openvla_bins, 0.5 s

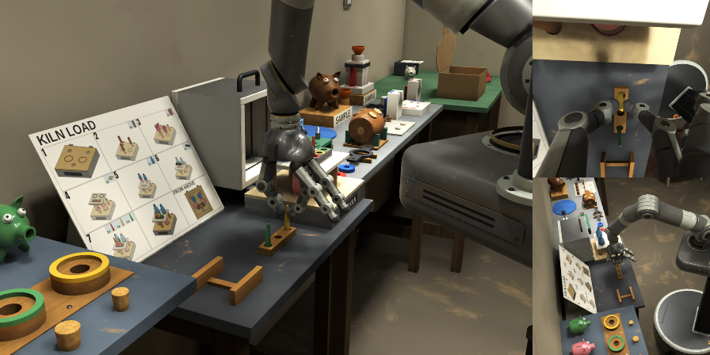R 43 64 1254, 2 95 31, 88 12 -45, 4, tips 0 -15 176, 30 119 161, 0 12 178, -30 120 161. Base. Camera 534, 0 -95 -32

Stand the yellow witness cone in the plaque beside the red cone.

161 66 125 129 101 119 0 128 128 128 128 126 130 128 128 128 128 128 128 128 128 128
